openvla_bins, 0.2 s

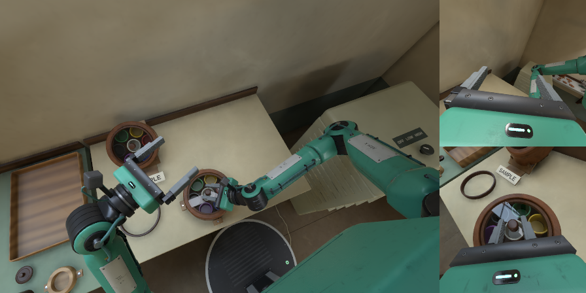R -48 178 779, -78 7 63, 24 -88 40, 36. L -102 23 456, 68 -63 38, 73 56 -38, 110. Camera 871, 3 -41 -91

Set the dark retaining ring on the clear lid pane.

126 124 120 128 128 128 84 128 128 128 128 128 128 255
